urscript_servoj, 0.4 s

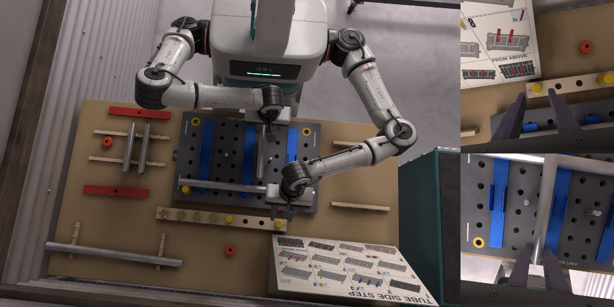R joints 125 9 -100 116 -59 73 99, 276 19 958, -1 1 -100, -1 -100 -1, 22. L joints 98 27 -89 95 79 -86 -113, 552 95 936, 34 0 -94, -1 -100 0, 43. Torso joints 294. Base. Camera 649 -53 2110, -24 -3 -97, -8 100 -1
servoj([2.1899, 0.1619, -1.7424, 2.0202, -1.0217, 1.2689, 1.7343]) # right
rq_move(212) # right
servoj([1.7020, 0.4754, -1.5485, 1.6502, 1.3753, -1.5064, -1.9765]) # left
rq_move(169) # left
set_torso([0.294])
set_base([0.000, 0.000, 0.0000])

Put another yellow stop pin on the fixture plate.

servoj([2.1419, -0.1709, -1.7635, 1.7066, -1.0261, 1.2387, 1.7441]) # right
rq_move(255) # right
servoj([1.7209, 0.4753, -1.5700, 1.6499, 1.3906, -1.4918, -1.9742]) # left
set_torso([0.293])
set_base([0.000, 0.000, 0.0002])
